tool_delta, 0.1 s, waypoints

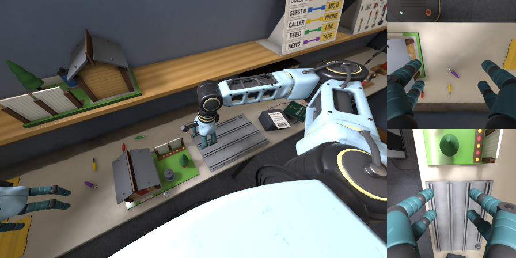R 38 461 281, -3 100 -1, -43 0 90, 50, tips 19 -33 131, 19 33 131, -19 33 131, -19 -33 131. L -417 419 28, 0 100 0, -90 0 -43, 88, tips 18 52 131, 19 -52 131, -19 -52 131, -19 52 131. Base. Head -26 54. Camera 1412, 0 81 58, 100 0 0

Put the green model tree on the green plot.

R495501499500500500501t499499499i500500500m500500500r500500500 L500501500499500500501t500499500i500500500m500500500r500500500 B500500500 E503498
